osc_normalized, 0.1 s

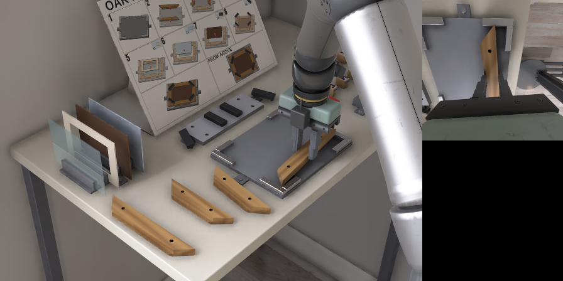R 474 -301 884, -1 0 -100, -99 -11 1, 25. Camera -93 570 1665, 55 -58 -60, -72 -69 0

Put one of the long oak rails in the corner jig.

[-0.018, 0.002, -0.005, -0.004, 0.001, -0.036, 1.00]
